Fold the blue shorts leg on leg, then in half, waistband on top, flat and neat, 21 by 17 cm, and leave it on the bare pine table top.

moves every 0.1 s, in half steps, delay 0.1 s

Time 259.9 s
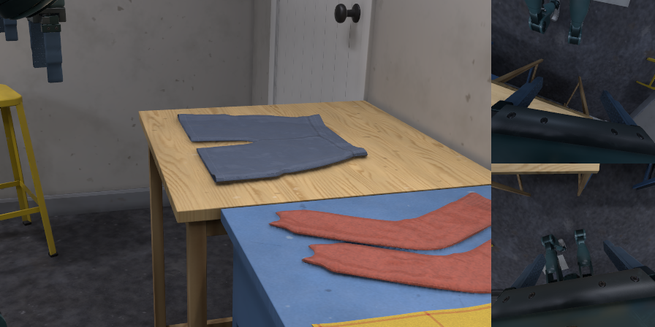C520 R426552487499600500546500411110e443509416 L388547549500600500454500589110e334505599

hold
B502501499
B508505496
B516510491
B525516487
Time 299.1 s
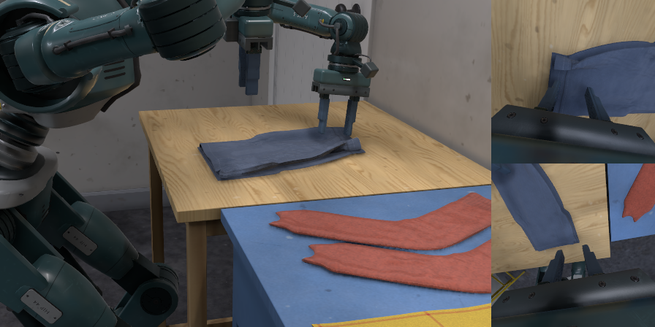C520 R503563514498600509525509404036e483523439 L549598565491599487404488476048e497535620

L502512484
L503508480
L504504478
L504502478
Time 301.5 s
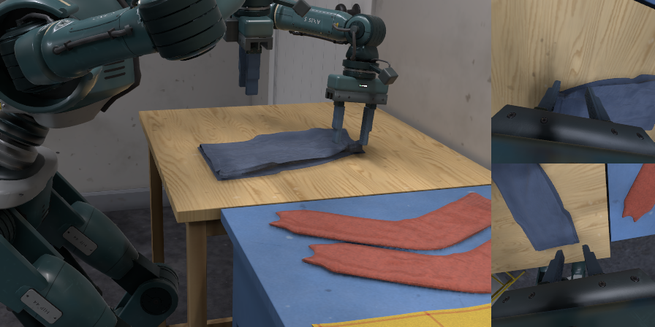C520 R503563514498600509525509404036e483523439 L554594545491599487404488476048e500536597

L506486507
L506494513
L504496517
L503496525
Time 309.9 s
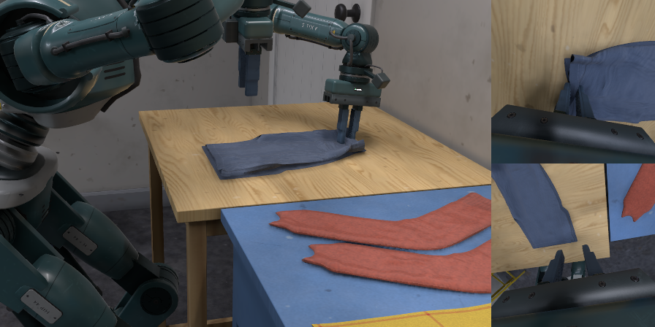C520 R503563512498600510525510404036e481524437 L555603568491599487404488476012e498540615

R496500481504500501500 L492480499
R496500481504500501500 L490476498
R497500480504500501500 L488474498
R497500480504500501500 L486472497502500501500
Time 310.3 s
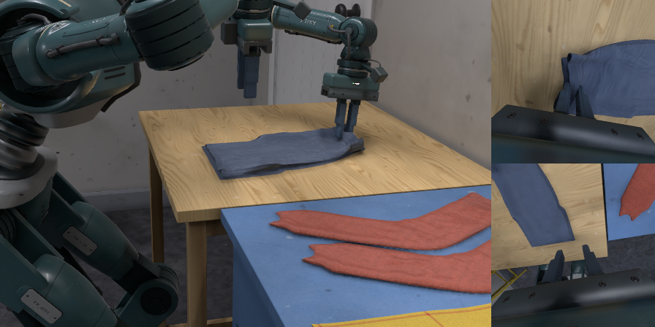C520 R502563509496599513524513404036e478526433 L554598567490599488404488476012e498537617

R497500480504500500500 L482470495
R497500480504500500500 L479468494503500499500
R497500480504500501500 L474470494
R499502480504500501500 L472468494
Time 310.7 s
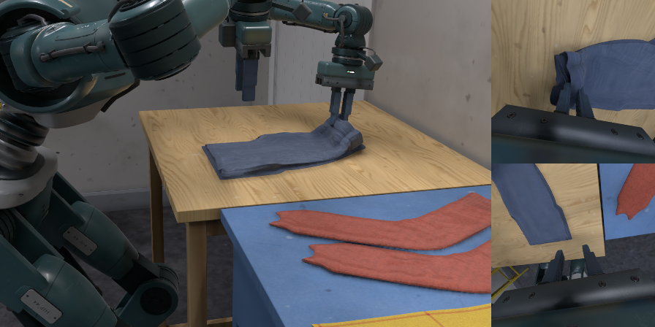C520 R501563504496599516525517404036e475528429 L550592566491599490404489476012e497533620

R498502482504500501500 L469470492503500499500
R498500484504500501500 L467472492503500497500
R497500486504500501500 L467474492
R498500489 L466476493501500496500
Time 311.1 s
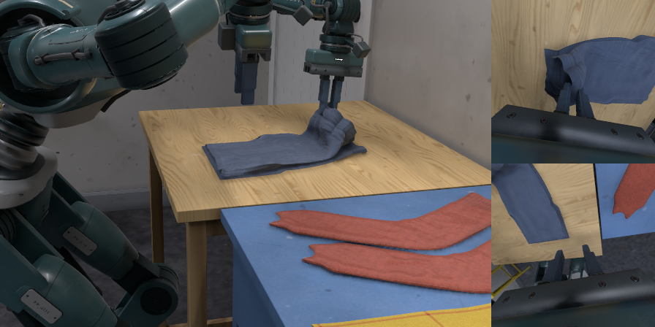C520 R501563500495598519524520405036e472530425 L543586564493599491403491476012e495528623

R499500491 L464478493501500496500
L463478490502500494500
L462480492502500494500
L461482491503500493500
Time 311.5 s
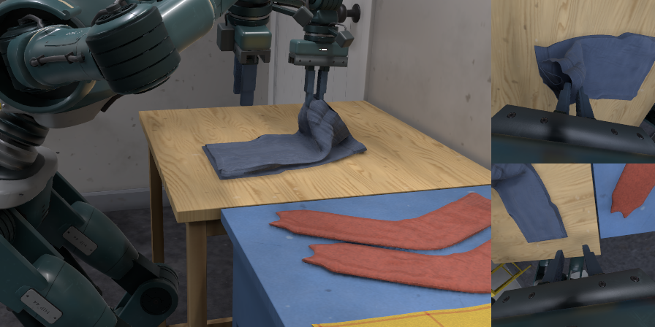C520 R501563499495598520524520405036e471530425 L535581563497600493403495476012e492524627

L461484491504500491500
R500500500502500501500 L459488489504500491500
L459494491505500491500
R501500498500500500500 L461500491505500491500e490478505
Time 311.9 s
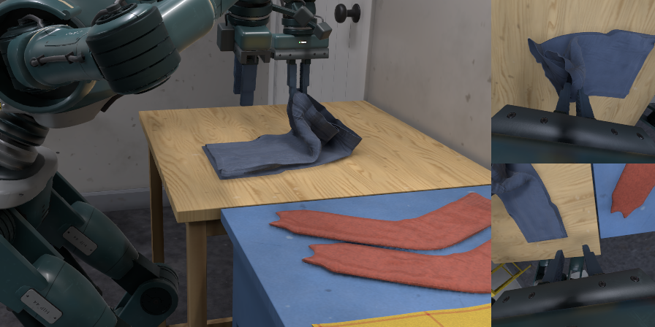C520 R501563499495598520524521405036e470531424 L527578561504600495403502476012e490521629

L461504491504500491500
R500500500 L461508491504500489500
L459514491506500490500
L459516491507500488500
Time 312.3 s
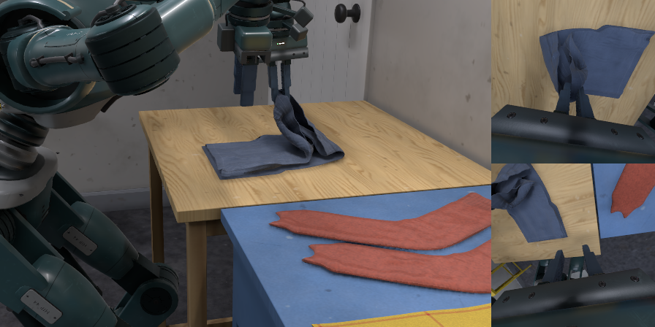C520 R501563499495598520524521405036e471531424 L518579559512599499404511476012e489517629

L461518491507500488500
L462518492504500489500
L462520492504500491500
L463520490504498491500
